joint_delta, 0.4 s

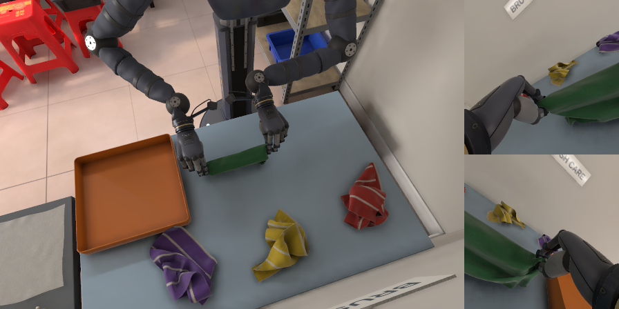R joints -11 51 -29 115 -35 -36 84, 480 -280 76, 52 3 -85, 85 -1 52, 0, tips 17 35 124, 24 48 125, 6 45 124, -10 43 56, -22 42 51. L joints 30 11 -85 98 -37 -87 94, 467 -50 75, 52 -3 -85, -85 -11 -51, 0, tips 14 -35 124, 24 -48 125, 6 -46 123, -10 -43 56, -22 -42 51. Torso joints 765. Base. Camera 829 -262 847, -44 10 -89, 28 96 -3

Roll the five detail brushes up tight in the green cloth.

R445475524488419525543500t500514495i497492496m499496498r500500500l501499501 L479500474488466493530500t503484495i497508497m500503498r500500500l501501500 B500500500
